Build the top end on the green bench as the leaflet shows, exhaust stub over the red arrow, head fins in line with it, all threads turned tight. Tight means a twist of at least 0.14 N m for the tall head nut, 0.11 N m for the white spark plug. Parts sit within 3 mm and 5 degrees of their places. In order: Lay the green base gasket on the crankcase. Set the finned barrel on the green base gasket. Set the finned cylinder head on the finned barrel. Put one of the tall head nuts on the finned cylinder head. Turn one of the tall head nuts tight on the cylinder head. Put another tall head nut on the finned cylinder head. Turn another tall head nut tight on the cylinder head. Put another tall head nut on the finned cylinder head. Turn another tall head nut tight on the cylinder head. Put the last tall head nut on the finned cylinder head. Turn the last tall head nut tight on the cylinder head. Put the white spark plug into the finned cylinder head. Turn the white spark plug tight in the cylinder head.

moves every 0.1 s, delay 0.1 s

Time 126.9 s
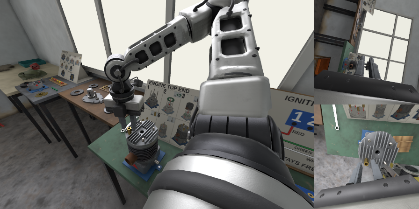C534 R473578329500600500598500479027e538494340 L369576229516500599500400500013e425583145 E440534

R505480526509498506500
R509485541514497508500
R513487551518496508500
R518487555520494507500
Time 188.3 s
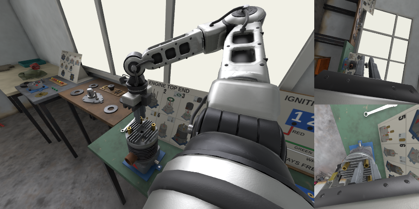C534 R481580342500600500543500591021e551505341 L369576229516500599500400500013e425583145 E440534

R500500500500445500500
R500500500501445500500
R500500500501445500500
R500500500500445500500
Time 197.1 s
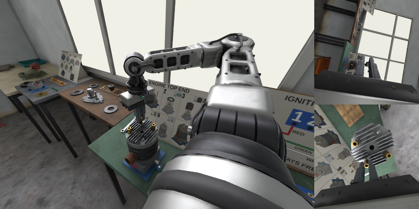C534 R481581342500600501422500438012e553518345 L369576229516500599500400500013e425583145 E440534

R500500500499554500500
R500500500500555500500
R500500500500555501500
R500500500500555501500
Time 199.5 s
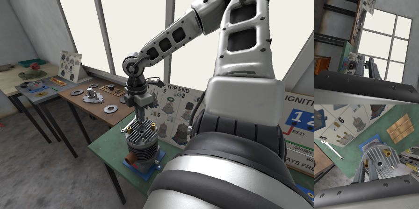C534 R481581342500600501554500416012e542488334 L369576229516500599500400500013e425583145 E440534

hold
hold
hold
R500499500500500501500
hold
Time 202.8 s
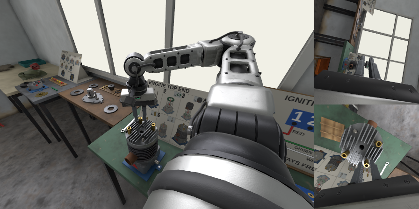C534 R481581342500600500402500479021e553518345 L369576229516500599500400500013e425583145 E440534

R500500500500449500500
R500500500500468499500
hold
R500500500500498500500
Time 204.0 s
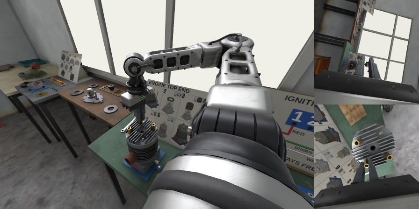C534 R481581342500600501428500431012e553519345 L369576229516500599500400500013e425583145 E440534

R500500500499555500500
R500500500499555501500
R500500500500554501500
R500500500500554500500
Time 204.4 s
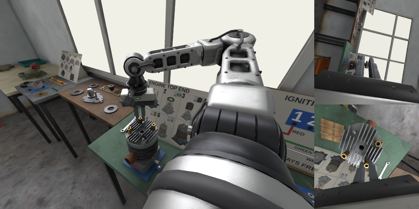C534 R481581342500600500400500502012e553516344 L369576229516500599500400500013e425583145 E440534

R500500500500555500500
R500500500500555500500
R500500500500555501500e500494498
R500500500500555501500
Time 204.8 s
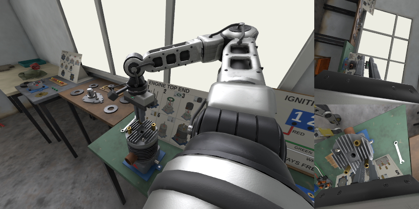C534 R481581342500600500432500573012e552512344 L369576229516500599500400500013e425583145 E440534

R500500500500555500500
R500500500500555500500
R500500500500555500500
R500500500500554500500
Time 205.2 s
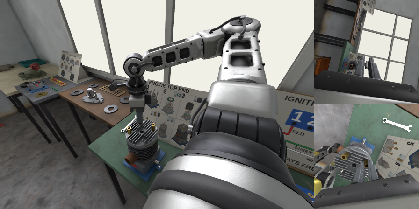C534 R481581342500600500506500600012e551508343 L369576229516500599500400500013e425583145 E440534

R500500500500554501500
R500500500500555501500
R500500500500555500500
R500500500499555500500
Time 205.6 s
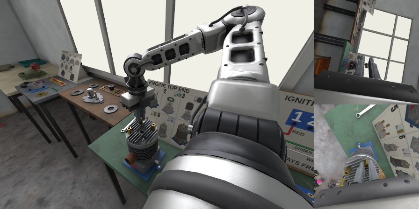C534 R481581342500600501576500565012e550503341 L369576229516500599500400500013e425583145 E440534

R500500500499555500500
R500500500500555500500
R500500500500554500500
R500500500500554500500
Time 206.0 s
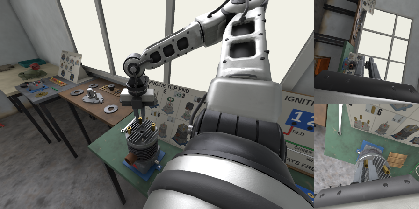C534 R481581342500600500599500489012e547496338 L369576229516500599500400500013e425583145 E440534

R500500500500555500500
R500500500500555500500
R500500500500551501510
R500500500500532501509
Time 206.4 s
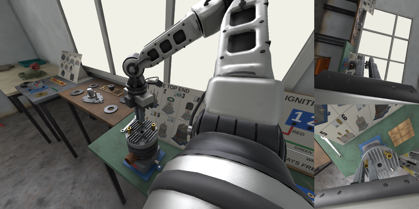C534 R481581342500600501561500421012e542489334 L369576229516500599500400500013e425583145 E440534

R500500500500512500500
hold
R500500501
hold
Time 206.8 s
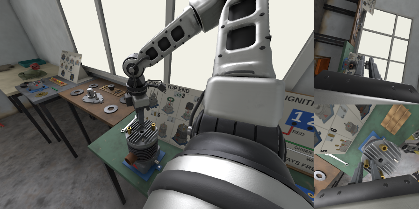C534 R481581342500600501536501407021e540486333 L369576229516500599500400500013e425583145 E440534

hold
hold
R500500500500478500500
R500500500500455500500
R500500500500446500500
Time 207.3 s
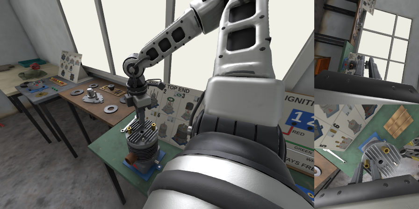C534 R481581342500600501556501417021e542487333 L369576229516500599500400500013e425583145 E440534

R500500500500446500500
R500500500500445500500
R500500500501445500500
R500500500501445500500
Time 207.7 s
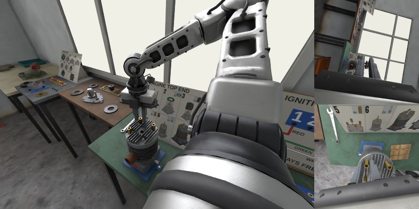C534 R481581342499600500598501482021e547495338 L369576229516500599500400500013e425583145 E440534

R500500500501445499500
R500500500500446499500
R500500500500446500500
R500501500500445500500
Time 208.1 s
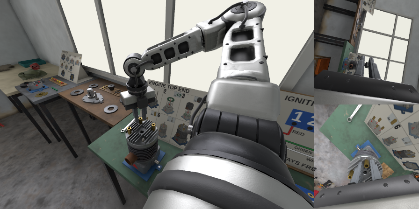C534 R481581342500600500581500559021e549502340 L369576229516500599500400500013e425583145 E440534

R500500500500445500500
R500500500500445500500
R500500500501445500500
R500500500501445500500
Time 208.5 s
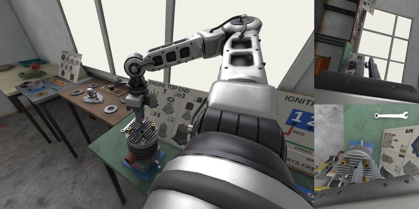C534 R481581342499600500513500599021e552508342 L369576229516500599500400500013e425583145 E440534

R500500500500446499500
R500500500500446499500
R500501500500445500500
R500500500500445500500
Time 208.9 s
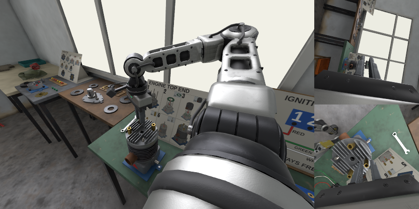C534 R481581342500600500438500579021e552513344 L369576229516500599500400500013e425583145 E440534

R500500500500445500500
R500500500500445500500
R500500500500446500500
R500500500501446500500
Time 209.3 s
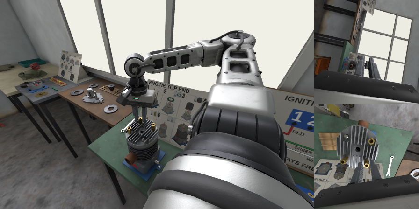C534 R481581342500600500400500509021e553517345 L369576229516500599500400500013e425583145 E440534

R500500500501445500500
R500500500500445499500
R500500500500449499500
R500500500500468500500
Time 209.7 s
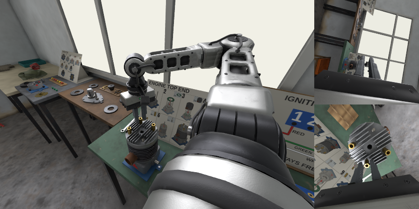C534 R481581342500600500424500435021e553519345 L369576229516500599500400500013e425583145 E440534

R500500500500488500500
R500500500
R500500500500500500479
hold
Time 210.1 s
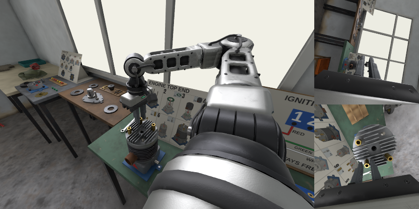C534 R481581342500600500438500422021e553519345 L369576229516500599500400500013e425583145 E440534

hold
hold
R500500500500504500500
R500500500500522500500
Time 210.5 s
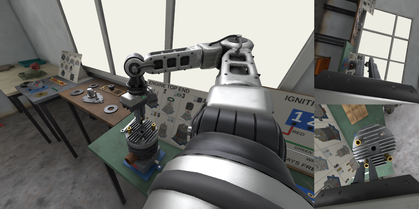C534 R481581342500600500437500422012e553519345 L369576229516500599500400500013e425583145 E440534

R500500500500541500500
R500500500500550500500
R500500500500552500500
R500500500500553500500e500499500
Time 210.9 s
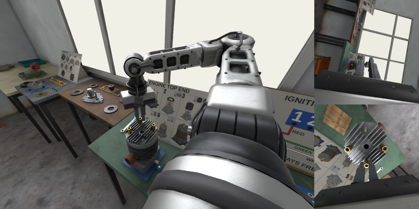C534 R481581342500600500405500470012e553517345 L369576229516500599500400500013e425583145 E440534

R500500500500553500500
R500500500500552501500
R500500500500552501500
R500500500500553501500
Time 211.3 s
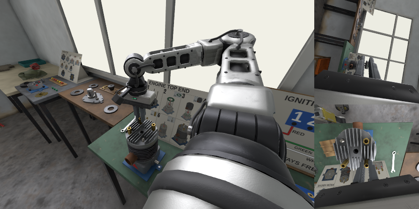C534 R481581342500600501411500545012e553516345 L369576229516500599500400500013e425583145 E440534

R500500500500553501500
R500500500500553501500
R500500500500553501500
R500500500500552501500e497486496
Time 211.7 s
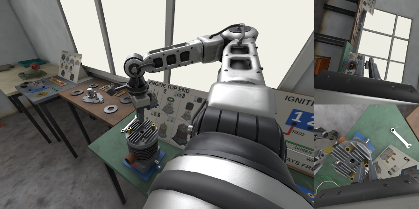C534 R481581342500600501468499595012e552513344 L369576229516500599500400500013e425583145 E440534

R500500500500552501500
R500500500500553500500
R500500500499553500500
R500500500499553501500
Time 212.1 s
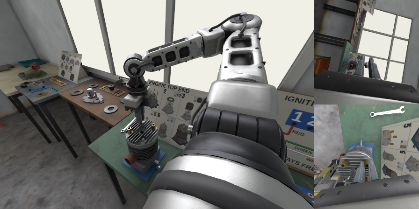C534 R481581342500600501544499590012e551507342 L369576229516500599500400500013e425583145 E440534

R500500501500552500500
R500500501500552500500
R500500501500553500500
R500501501500553500500
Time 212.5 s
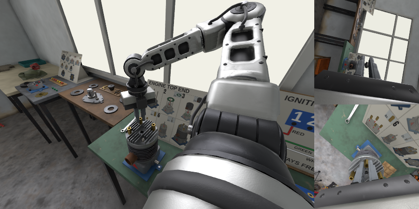C534 R481582342500600500594500534012e549502341 L369576230516500599500400500013e425583145 E440534

R500501501500552500500
R500500501500550500500
R500500501500549501500
R500500501500549501500
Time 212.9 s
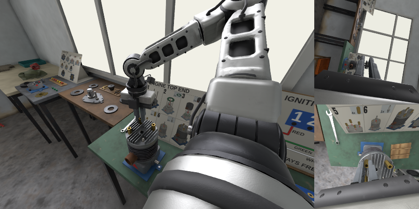C534 R481582342500600501592500461012e546496338 L369576229516500599500400500013e425583145 E440534

R500500501500546500500
R500500500500530500500
hold
hold
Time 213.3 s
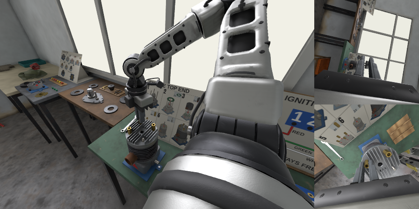C534 R482582342500600501561500421014e543490335 L369576229516500599500400500013e425583145 E440534

hold
R499500500500501501514
hold
hold
hold
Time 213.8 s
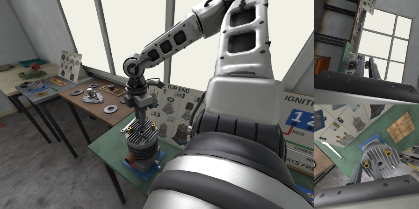C534 R481582342499600501560501420027e543490335 L369576229516500599500400500013e425583145 E440534

R501497500
R501490500
R500482500
R500476500
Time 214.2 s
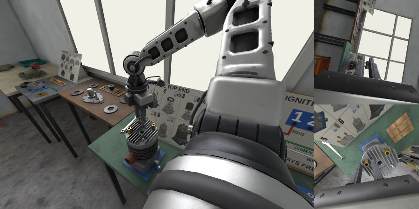C534 R481579342499600501560501420027e544490334 L369576229516500599500400500013e425583145 E440534

R500477500
R500482500
R500490500
R500496500
